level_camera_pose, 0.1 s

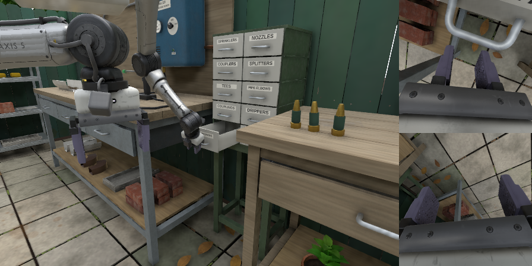R -154 138 370, 0 100 0, -88 0 -47, 94. L -32 377 1003, 4 85 53, 78 30 -54, 35. Base. Camera 1084, 0 29 96, 100 1 0
R461534343500600500412500453094 L492594501504585553578530446035 B500500500

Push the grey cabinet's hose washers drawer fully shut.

R462535343500600500412500453094 L497596507505584555579531446035
